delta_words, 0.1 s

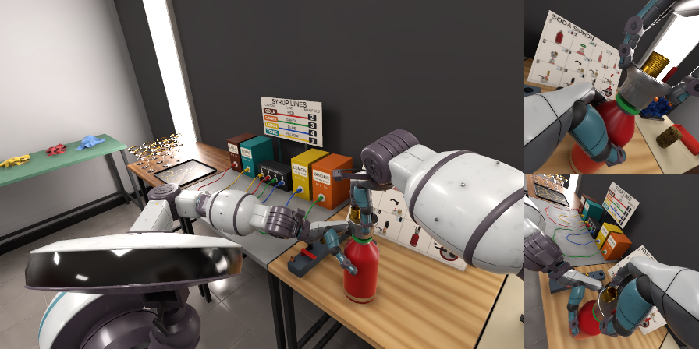R 214 451 624, -1 100 1, 13 -1 99, 65, tips 20 13 153, 30 98 154, 6 99 154. L 220 590 620, 57 49 -66, -76 0 -65, 84, tips 21 -6 153, 30 -109 155, 6 -112 155. Base. Camera 1577, -5 43 90, 99 11 0

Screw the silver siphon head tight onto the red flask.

R down 1 away 1 cw 23 close 15t503531495i499480496m500488497 L away 1 tipaway 0 close 15t502469498i499520499m500513499 B500500500
